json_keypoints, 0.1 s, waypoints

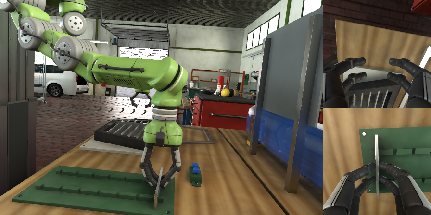R 607 -436 41, 0 0 -100, -100 0 0, 4, tips 19 -9 147, 18 10 147, -18 10 147, -18 -10 147. L 418 436 102, 0 0 -100, 99 15 0, 46, tips 18 31 131, 18 -31 131, -18 -31 131, -18 31 131. Base. Camera 633 -995 288, -6 99 -12, 99 7 8
{"right": {"points": [607.2, -436.6, 161.2, 619.2, -436.3, 41.3, 595.7, -436.2, 41.2], "thumb": [18.6, -9.3, 146.8], "index": [18.4, 10.2, 147.0], "middle": [-18.4, 10.3, 147.3], "ring": [-18.4, -10.0, 147.0]}, "left": {"points": [418.5, 435.8, 221.8, 450.8, 441.2, 101.8, 385.7, 431.4, 101.9], "thumb": [18.4, 31.0, 130.8], "index": [18.4, -30.8, 130.8], "middle": [-18.4, -30.8, 130.8], "ring": [-18.4, 30.8, 130.8]}, "base": [0.0, 0.0, 0.000]}

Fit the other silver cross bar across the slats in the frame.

{"right": {"points": [607.3, -436.7, 164.7, 617.5, -436.3, 44.7, 597.4, -436.3, 44.7], "thumb": [18.6, -1.5, 143.3], "index": [18.4, 0.3, 141.9], "middle": [-18.4, -3.2, 141.4], "ring": [-18.4, 3.6, 141.0]}, "left": {"points": [418.6, 436.2, 221.6, 450.8, 441.5, 101.6, 386.0, 431.8, 101.7], "thumb": [18.4, 31.2, 130.9], "index": [18.4, -30.6, 130.9], "middle": [-18.4, -30.6, 130.9], "ring": [-18.4, 30.6, 130.9]}, "base": [0.5, 0.5, 0.000]}
